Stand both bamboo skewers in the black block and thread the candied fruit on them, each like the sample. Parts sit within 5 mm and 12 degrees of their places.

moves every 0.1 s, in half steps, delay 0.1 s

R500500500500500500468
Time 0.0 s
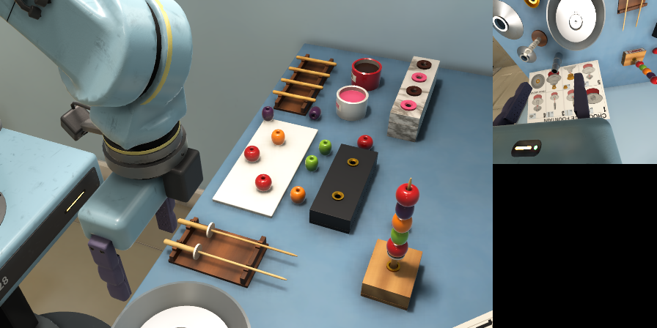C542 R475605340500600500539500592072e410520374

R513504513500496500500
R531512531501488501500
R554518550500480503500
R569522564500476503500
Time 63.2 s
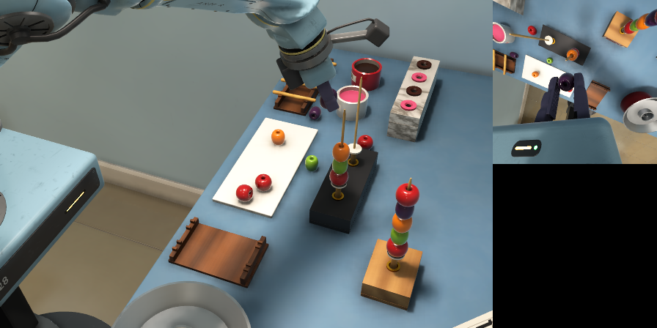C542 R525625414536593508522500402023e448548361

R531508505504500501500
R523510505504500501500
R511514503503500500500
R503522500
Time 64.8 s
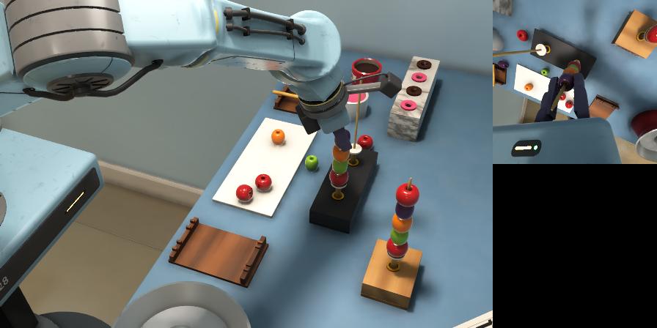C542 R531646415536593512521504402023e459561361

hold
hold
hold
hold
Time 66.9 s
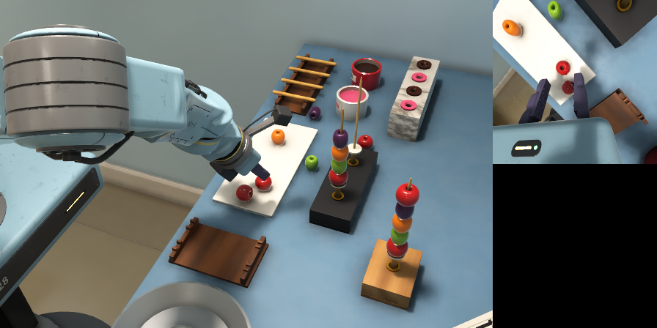C542 R498668424544584532557501418040e459572349

hold
hold
R509516503
R516532510
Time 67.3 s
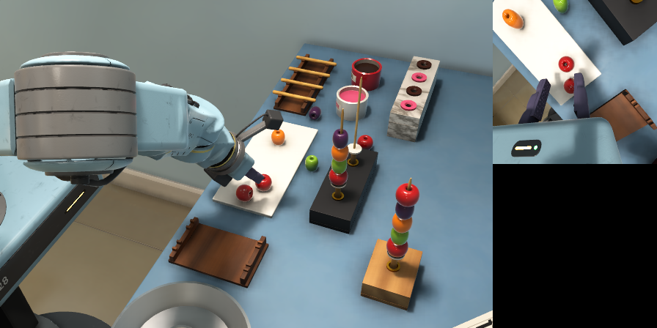C542 R496671425545583533559500419040e460575348

R519540513
R516538513
R513530513
R509522511
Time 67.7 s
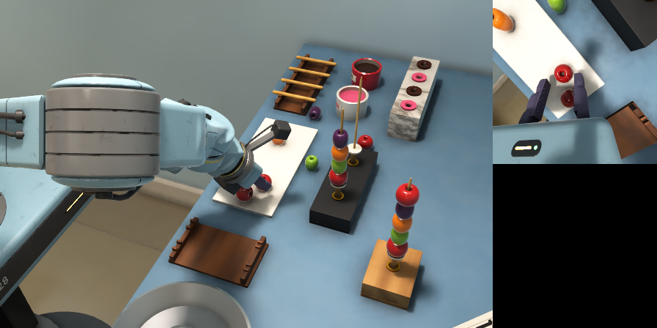C542 R500678427545583533559500419040e464583350

R506512506
R503506503
hold
hold
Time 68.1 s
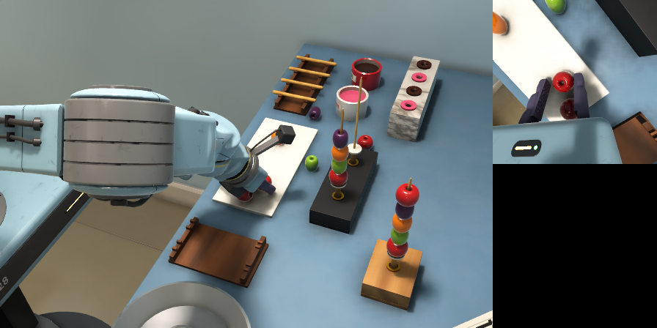C542 R501682429545583533559500419040e466586351

R500500500499500501488
hold
hold
hold
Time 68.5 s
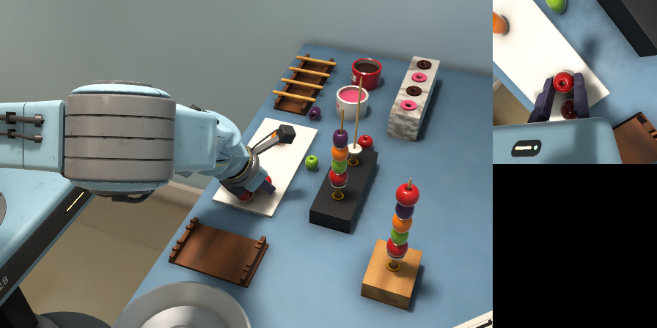C542 R501682429545583533559500419028e466585352

hold
hold
R501476499
R504452499500504500500
R513432493500512500500e476440502
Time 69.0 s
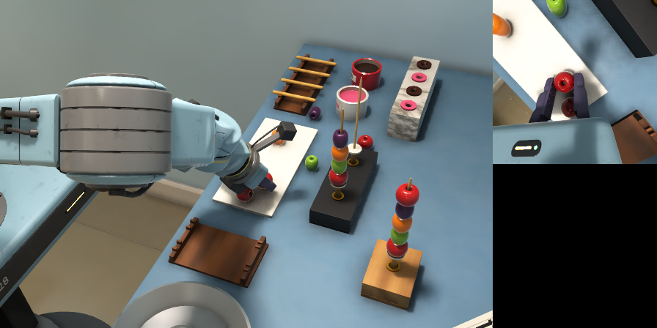C542 R502678429545583533559500419028e466583352

R522422486500518500500e470430505
R529416481500526500500e466420515
R534414480500530500500e463422520
R539414477500532500500e462426522
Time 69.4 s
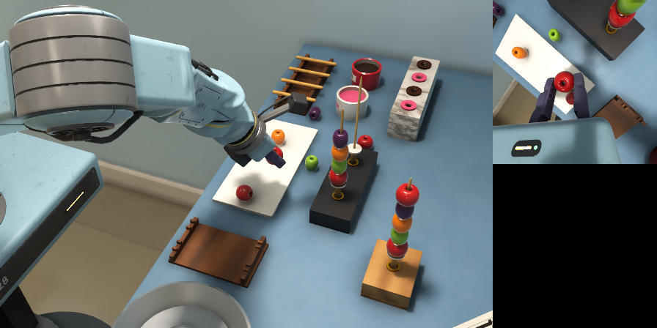C542 R507661426550583525545500411028e460568354

R541412476500532500500e461430523
R541414476499532501500e463438523
R541416476499532501500e466448523
R541420476500532500500e472458520
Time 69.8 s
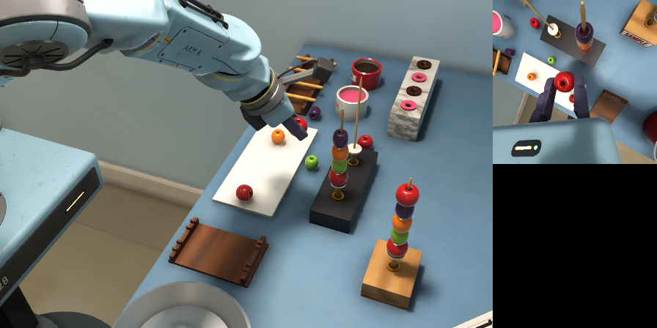C542 R516641420554583512522500402028e451553359

R541424476500530500500e476466519
R532442478500522500500e483478514
R521462487500514500500e492488509
R510480493499508499500e496494504
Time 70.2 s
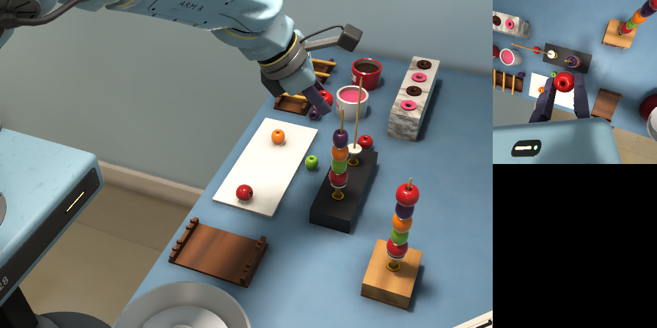C542 R523627415555584502503500400028e446545362

hold
hold
hold
R516502501
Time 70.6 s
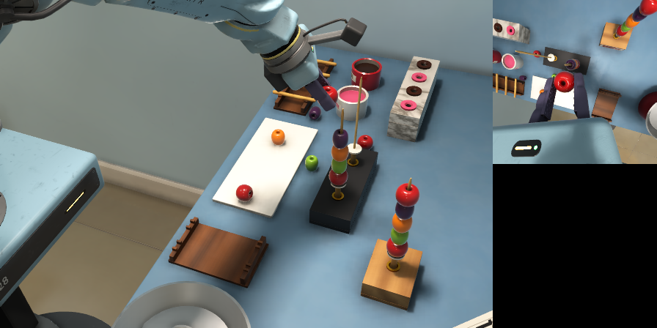C542 R524625415555583500500500400028e445545363

R531506502
R530510501
R520510500
R510516501
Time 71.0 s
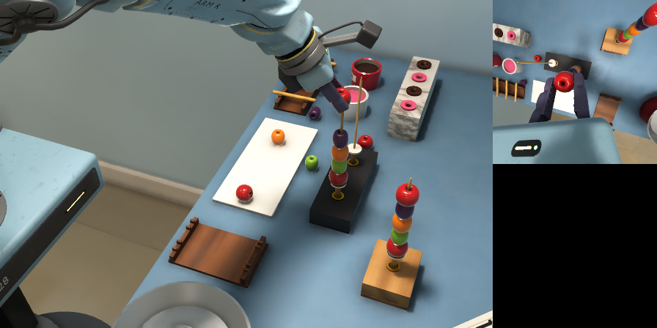C542 R529627415555583500500500400028e448547364

R504524501
R500532500
R500540497
R501544499
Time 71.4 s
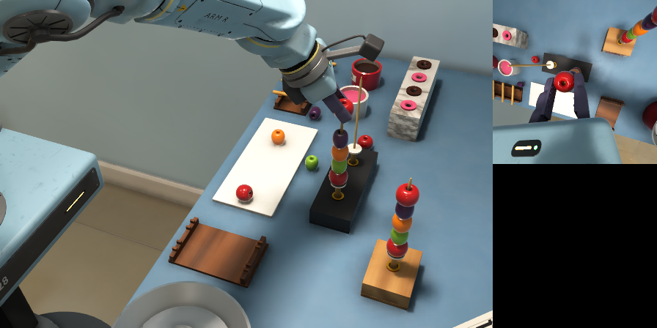C542 R530633415555583500500500400028e451550364

R501540499e518524496
R500522500
hold
hold
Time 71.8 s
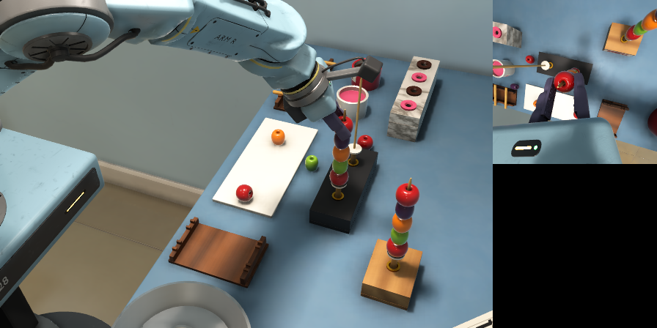C542 R530639415555583500500500400028e455554364

hold
R500500500500500500512
hold
hold
hold
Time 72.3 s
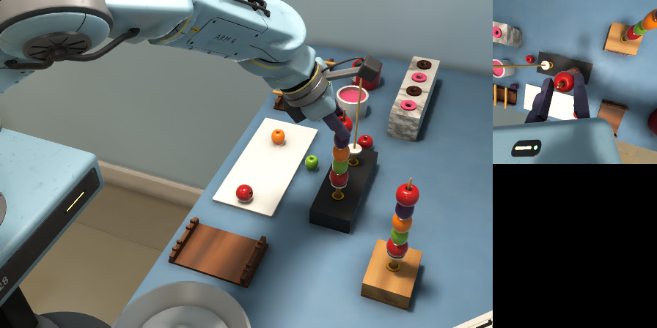C542 R530639415555583500500500400038e455554364

hold
hold
R489482497
R476462493
R465456496500502503500
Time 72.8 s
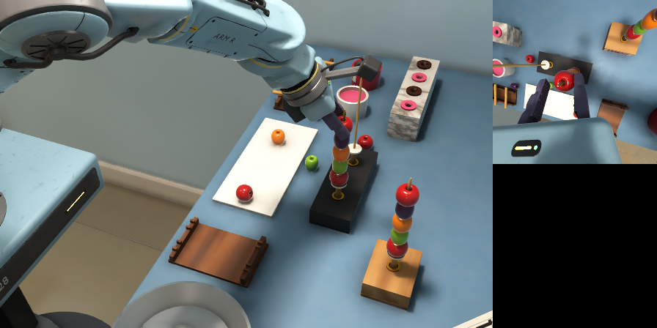C542 R530638414555583500500500400040e453553364

R463466498500504506496
R462496502499508513500
R462528505500512520500
R458548509502516527500e521520504
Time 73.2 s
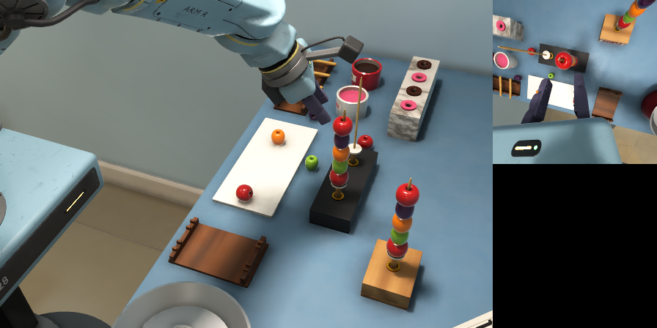C542 R521632414552586498497500400036e447546364

R453554508502520530500e527528501
R451556508505520530500
R452558509505520530500
R452558509506520531500
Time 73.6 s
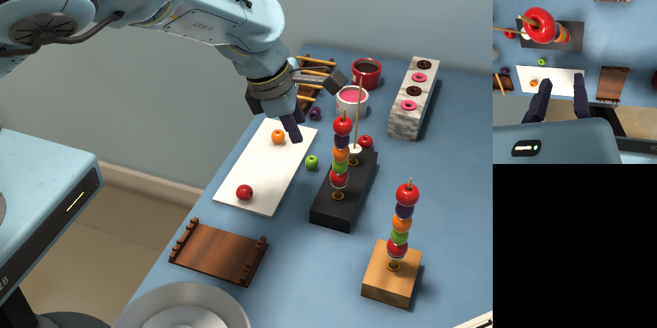C542 R511643416532595495484500401036e452551364

R452556512507520530500
R451556510509522528500
R451554510509520528500
R452554512512520528500e525554477
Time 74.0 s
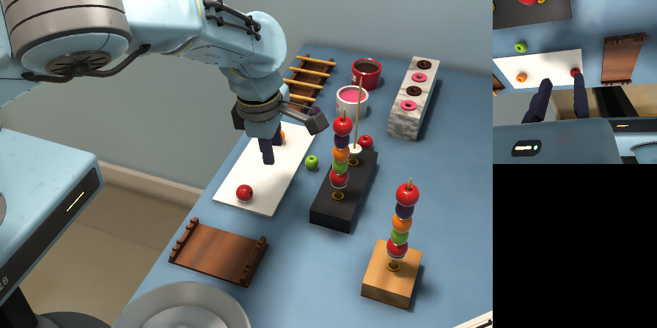C542 R500656418509600497468500405036e458559364

R453552510510518527500e524556473
R465538507509514520500e517542480
R476526507507510515500
R489514503504506507500
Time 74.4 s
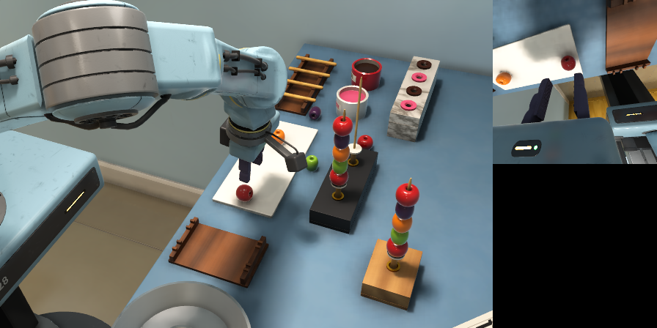C542 R491667420490599505456500410036e463570359

R496504501501502501500
hold
hold
R499518499
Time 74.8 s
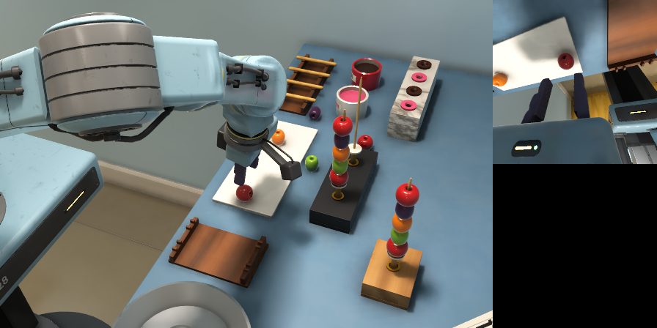C542 R489668421487599507453500412036e464572358

R496538499
R496546501500502500500
R494544503
R496536504
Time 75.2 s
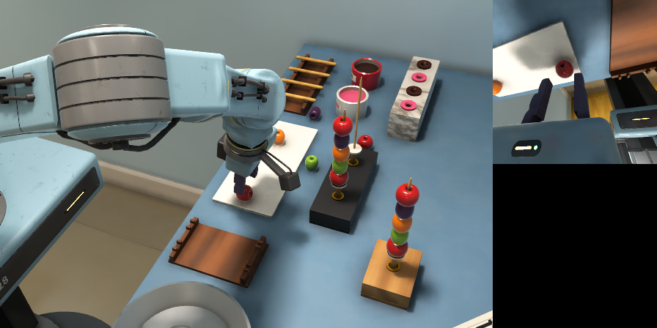C542 R489675421487599507453500412036e466576359

R499526504
R500514503
R499506501
hold
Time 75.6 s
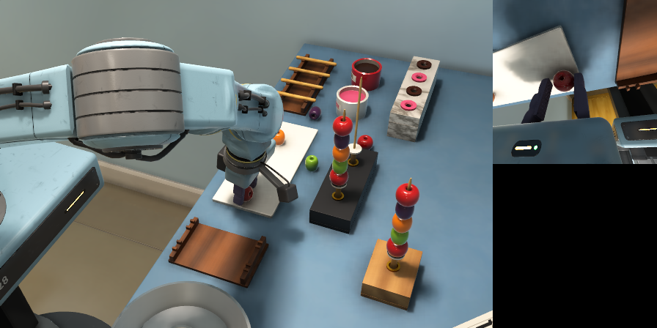C542 R488681422487599507453500412036e468580360

hold
R500500500500500500491
hold
hold
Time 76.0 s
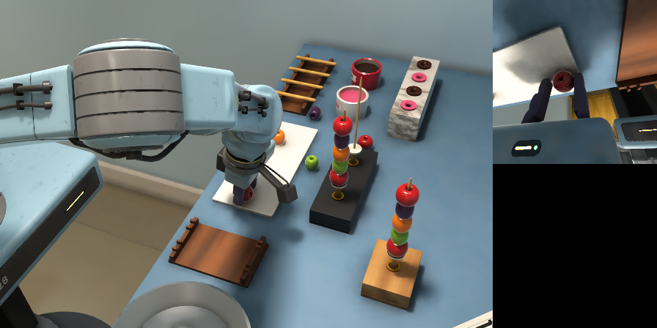C542 R488681422487599507453500412035e468580360

hold
hold
hold
R503472500499500499500
R507446504497502494500e483460500
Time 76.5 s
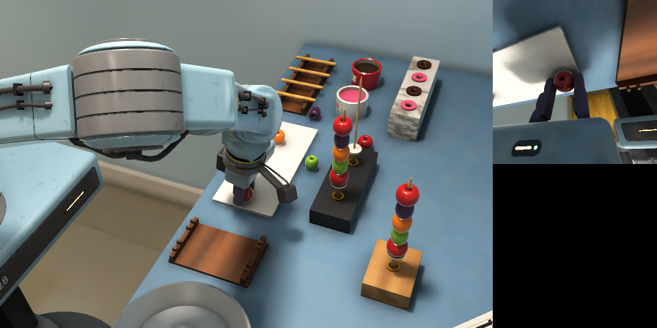C542 R488681422487599507453500412028e468580360

R516440510493504485500
R526450514487506479500
R534452519484508473500
R538452521483510469500
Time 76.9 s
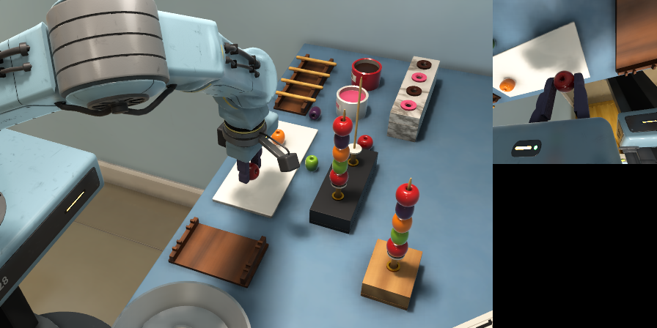C542 R492669424500600500449500414028e465569365

R538454521480510469500
R537454522480508469500e487458568
R537452522480508469500e485464567
R538452521477510469500e487468571
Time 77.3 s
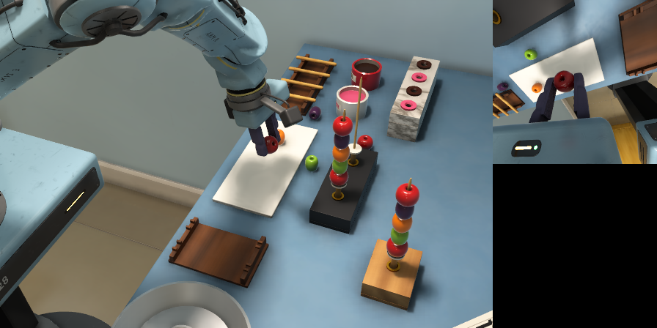C542 R501658429523596485444500417028e462558379

R540452522477510469500
R540454522477508469500
R540454522476508471500
R538452524477508472500
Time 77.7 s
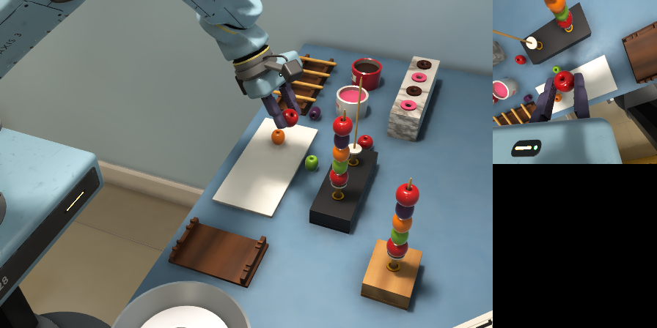C542 R510647434542584466438500422028e459552395

R538454524477510472500
R538454524474510472500
R538454526473508473500
R537454525473508473500
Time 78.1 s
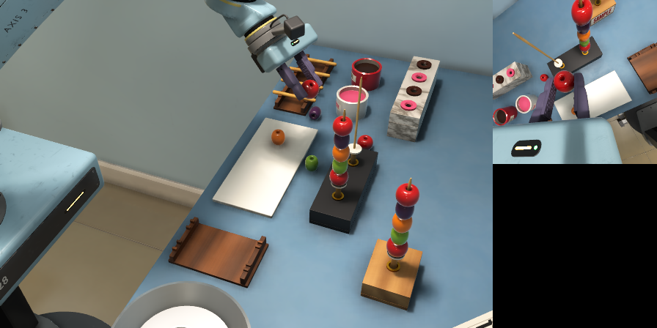C542 R518637439555566449432500427028e456551411

R538456524474508475500
R538460524474508475500
R528468519480508480500e499526550
R519476515486504486500
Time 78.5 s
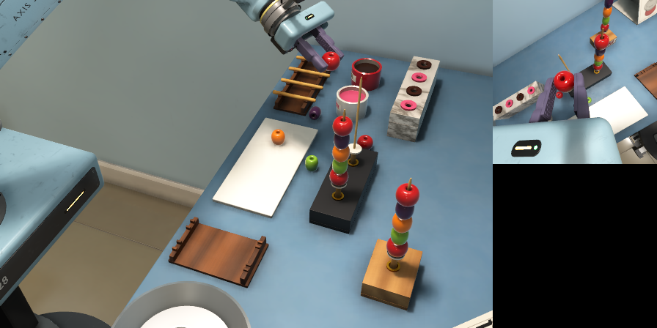C542 R526627444561544434427500431028e454555426

R511488506491502492500
hold
hold
hold
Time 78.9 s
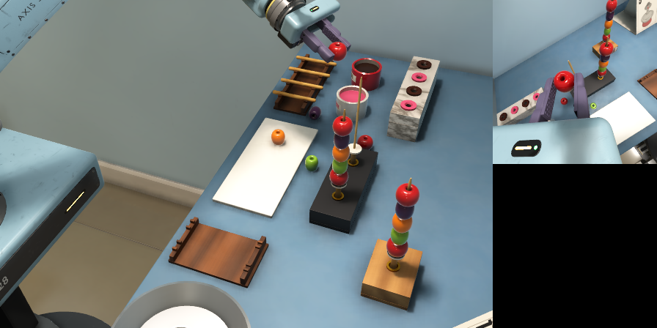C542 R528625446562537431426500433028e454557431

hold
R514502486
R527502470
R532502461
R531502466
